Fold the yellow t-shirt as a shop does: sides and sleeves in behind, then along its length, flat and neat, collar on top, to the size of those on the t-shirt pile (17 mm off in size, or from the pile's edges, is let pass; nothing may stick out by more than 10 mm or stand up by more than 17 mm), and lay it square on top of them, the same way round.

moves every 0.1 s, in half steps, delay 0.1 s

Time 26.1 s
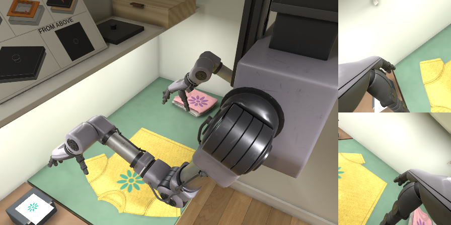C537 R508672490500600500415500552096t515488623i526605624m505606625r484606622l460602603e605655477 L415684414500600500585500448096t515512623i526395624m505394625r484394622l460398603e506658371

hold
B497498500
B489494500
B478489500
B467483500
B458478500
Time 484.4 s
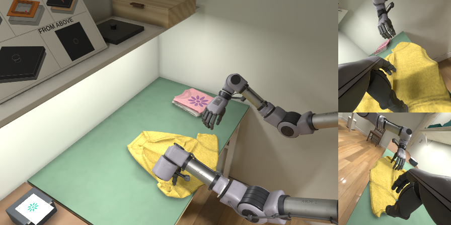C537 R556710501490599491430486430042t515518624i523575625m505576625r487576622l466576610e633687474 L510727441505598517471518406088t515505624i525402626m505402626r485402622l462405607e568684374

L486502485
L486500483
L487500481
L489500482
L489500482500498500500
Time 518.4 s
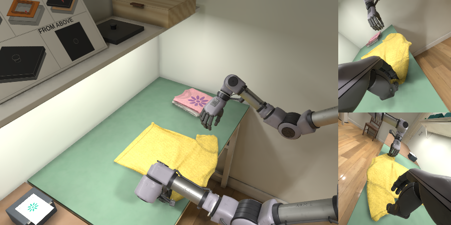C537 R553709498495600496424493436033t515523624i523571625m505571625r487572621l467572609e630682467 L497729409501600502463502407000t516454619i522439624m505438623r488439622l469438610e559680358

Lt502487494i499513496l500502500
Lt502486494m500505499r500502500
Li499514495m500506498r500502500l500502500
Lt502485493i499514495r500502500
Li499515495m500507498r500502500l500502500
hold
Lt502484493
Lr500501500l500501500
Lt503483492i499515494
Li499516494m500508497r500502500l500501500
Ll500501500
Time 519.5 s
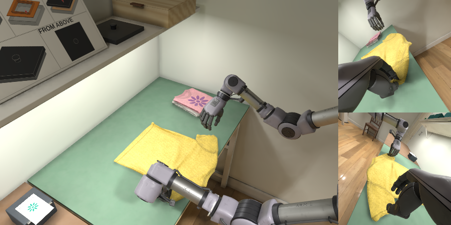C537 R553709498495600496424493436033t515523624i523571625m505571625r487572621l467572609e630682467 L497729409501600502463502407000t516453621i522440625m505441625r489445622l470444610e559680358

hold
L502502501t503483491
L502500501
L502494501
L503490503
L504484507l500501500
L505482510t503482491i499517494
L507478512502500501500
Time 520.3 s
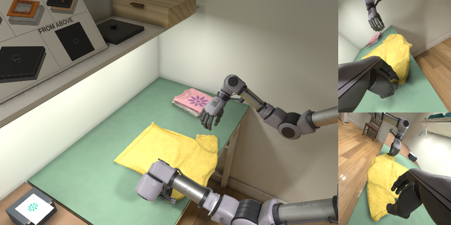C537 R553709498495600496424493436033t515523624i523571625m505571625r487572621l467572609e630682467 L498727410501600501463501407000t516453620i522440625m505441625r489446622l470444610e560680359

L510478515502502499500
L511482518502504499500m500508497r500501500
L509484517502504499500
L511488520502502499500
L513490520505502497500t503481491l500501500
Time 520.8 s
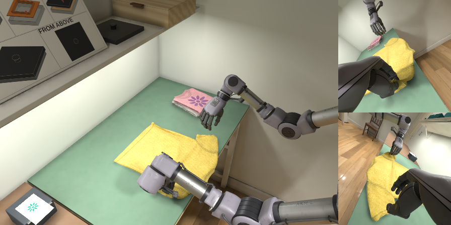C537 R553709498495600496424493436033t515523624i523571625m505571625r487572621l467572609e630682467 L501721415501600503461504408000t515454621i522440626m505442625r489447622l470445610e561680362

L515492521505504497500
L515494521505504497500
L514496523i499518493m500508496r500501500
L512498522504502499500
L514500523505504497500
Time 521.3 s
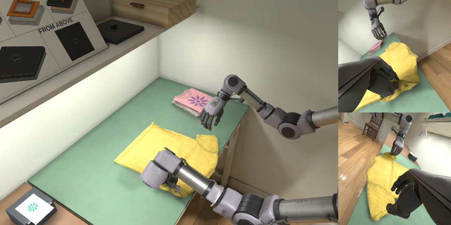C537 R553709498495600496424493436033t515523624i523571625m505571625r487572621l467572609e630682467 L504720420503600507459508409000t515453621i522440626m505442625r489447622l471446610e562680364

L514500523
L514500523502502499500
L514500523504504499500
L514500523504504499500
L514498523502504499500
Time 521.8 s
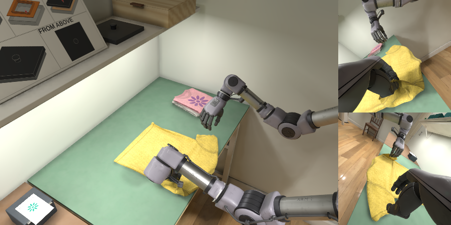C537 R553709498495600496424493436033t515523624i523571625m505571625r487572621l467572609e630682467 L508720427505599511456512411000t515453621i522440626m505442625r489448622l471446610e564680368

L514500523502504499500
L514500523502504499500
L514500523502502499500
L514500523502502499500
L516500524503504497500
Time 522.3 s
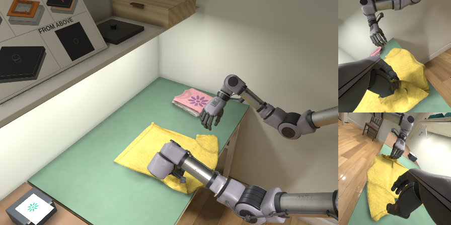C537 R553709498495600496424493436033t515523624i523571625m505571625r487572621l467572609e630682467 L512720433506599512454514412000t515453621i522440626m505442625r489448622l471446610e565679371

L514500523504504499500
L515502521504504499500
L517504522502504499500
L516502524502504499500
L514502523502504499500
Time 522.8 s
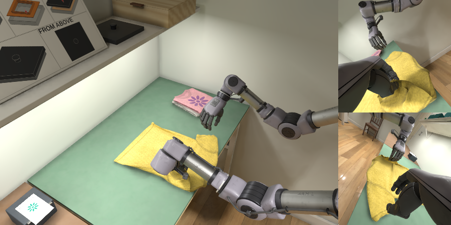C537 R553709498495600496424493436033t515523624i523571625m505571625r487572621l467572609e630682467 L517720440509598515451518415000t516453621i522440626m505442625r489448622l471446610e567678375

L514504523502504499500m500509496
L514504523502504499500
L514504523502504499500
L512504522502504499500t503481490
L512506522503504497500
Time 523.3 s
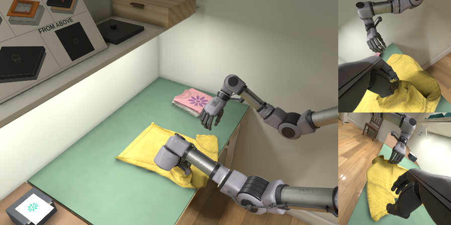C537 R553709498495600496424493436033t515523624i523571625m505571625r487572621l467572609e630682467 L520721445510598517448520417000t516453621i522440626m505442625r489448622l471446610e568676378

L513506520503504497500
L513506520
L511506518502502499500
L510506515502502499500
L507506511502502499500
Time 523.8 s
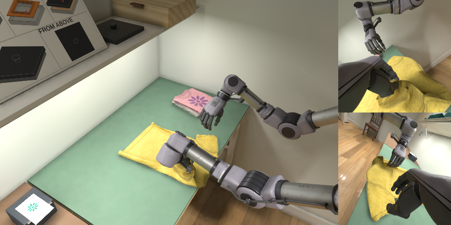C537 R553709498495600496424493436033t515523624i523571625m505571625r487572621l467572609e630682467 L523723451513597519446523419000t516453621i522440626m505442625r489448622l471446610e568673381

L504504507
L503502505
hold
hold
hold
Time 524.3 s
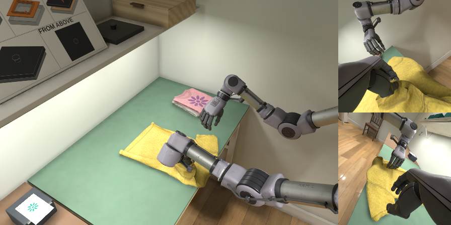C537 R553709498495600496424493436033t515523624i523571625m505571625r487572621l467572609e630682467 L525723453514597520446524420000t516453621i522440626m505442625r489448622l471446610e568673382

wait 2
L501500502
L503502505
L504504507499502502500
L505506510
L507506511498500501500
L506506508
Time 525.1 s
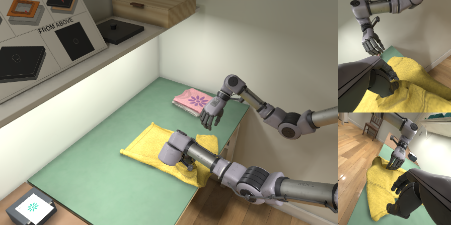C537 R553709498495600496424493436033t515523624i523571625m505571625r487572621l467572609e630682467 L526724455513597519445523420000t516453621i522440626m505442625r489448622l471446610e568672383

L504508507498500501500
L504508507498500501500
L503506505
L503504503
L503502503499500502500t502488495i499514495m500506498r500498500l500498500
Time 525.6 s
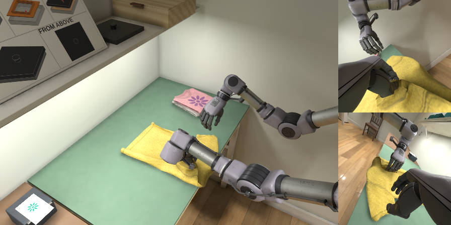C537 R553709498495600496424493436033t515523624i523571625m505571625r487572621l467572609e630682467 L527726456512598517445521419000t516453621i522440626m505442625r489448622l471446610e569671385

L505500506t500501500i499507498m500502499r500496500l499496500
L505498506t500514503i500499499m500497500r499490500l498490500
L503498503t499512503i500502499m500500499r500495500l499496500
L501498502t500515503i500496500m500496500r499494500l499495500
L501498502t500506501i500498500m500498500r500499500l500499500
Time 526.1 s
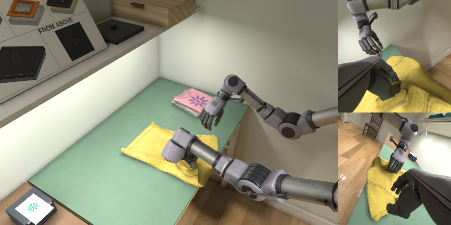C537 R553709498495600496424493436033t515523624i523571625m505571625r487572621l467572609e630682467 L528726458511598517445521419008t515464624i522441625m505441625r488440622l469439610e570671385

L503496505t500505500i500495500m500495500r500495500l499495500
L503494503t500500499i500499500m500499500r500499500l500499500
L502488501t500503500i500496500m500496500r500496500l499496500
L500482500t500502500i500498500m500498500r500498500l500498500
L500476500t500505500i500495500m500495500r500495500l499495500
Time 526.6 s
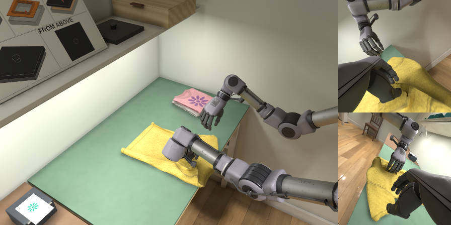C537 R553709498495600496424493436033t515523624i523571625m505571625r487572621l467572609e630682467 L528724458511598517445521419019t515470624i522436625m505436625r488436622l468435610e570671386

L500472500t500507500i501493500m500493500r499493500l499494500
L500482500
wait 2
Ll500499500
hold
L500496500
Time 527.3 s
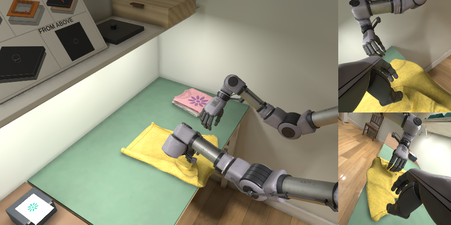C537 R553709498495600496424493436033t515523624i523571625m505571625r487572621l467572609e630682467 L528720458511598517445521419034t515478624i523429625m505429625r487428622l467428610e571672386

L500494500500498500500
L498490499500496500500
L497486495500494500500
L495480490500492500500
L493478488500492500500
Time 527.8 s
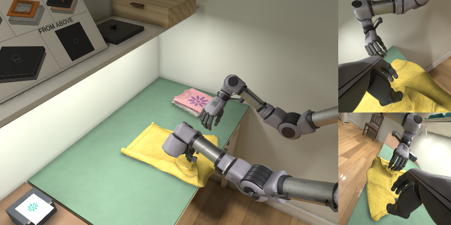C537 R553709498495600496424493436033t515523624i523571625m505571625r487572621l467572609e630682467 L528717458511598518447521418034t515478624i523429625m505428625r487428622l467428610e573674385

L490476485500490500500
L487476480501488498500
L486480471499488498500
L481480465498486499500
L480482461499486502500
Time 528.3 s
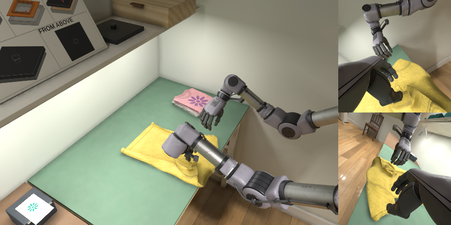C537 R553709498495600495424493436033t515523624i523571625m505571625r487572621l467572609e630682467 L525711453510598518455521413034t515478624i523429625m505428625r487428622l467428610e574677382

L478482456499486502500
L476484449498486499500
L471484443498484499500
L469486436498484499500
L470488433498484499500
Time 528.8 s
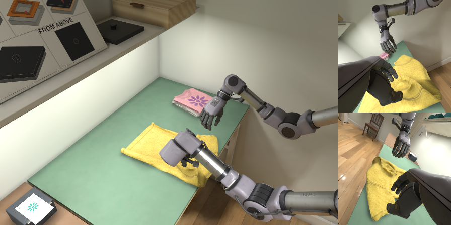C537 R553709498495600495424493436033t515523624i523571625m505571625r487572621l467572609e630682467 L517706438506598519469520407034t515478624i523429625m505428625r487428622l467428610e572684371

L468492432498486501500
L469494436498486501500
L474496446498488499500
L480496456498490499500
L484498468
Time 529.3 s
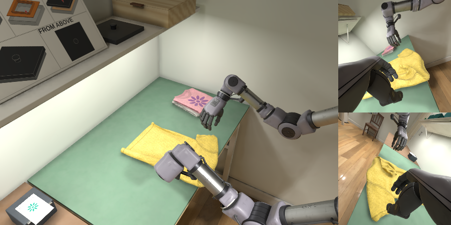C537 R553709498495600495424493436033t515523624i523571625m505571625r487572621l467572609e630682467 L510704423503598518481518404034t515478624i523429625m505428625r487428622l467428610e569687360

L491500481500496500500
L496500493
hold
L500500500
hold
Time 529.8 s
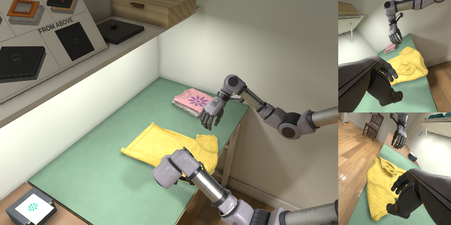C537 R553709498495600496424493436033t515523624i523571625m505571625r487572621l467572609e630682467 L508704418503598517484518403034t515478624i523429625m505428625r487428622l467428610e568688355

Rr500499500
R497500495 L499500498
R494500492i500499500m500499500l500499500 L498498493500498500500
R489500482499498502500t500502500r500499500 L498498485500496500500
R483500474498496501500t500507499i500497499m500498499r500498500l501497500 L500498479500496500500
R477502464498494501500t500501500i500498500m500498500 L499496475500494500500
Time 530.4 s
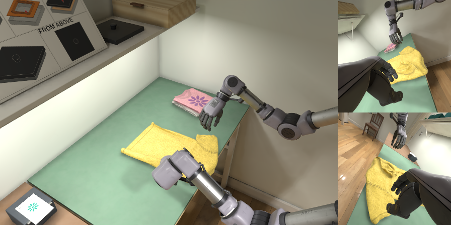C537 R552709496494600495424493435033t515523624i523571625m505570625r487571621l467572609e629683466 L508703416503598517485518403034t515478624i523429625m505428625r487428622l467428610e568688354

R471502456499494502500t500502500r500497500l501497500 L496496470500492500500
R469502451499494502500t501509498i500495499m500497499 L497496468500492500500
R466504446498492501500t500501501i500499500m500498500l501497500 L497496468500492500500
R463504447498492501500t500499501m500500501r500498500 L497496468500494500500
R463506447499492502500t500501500i500499500m500499500r500497500l501497500 L496494470500494500500
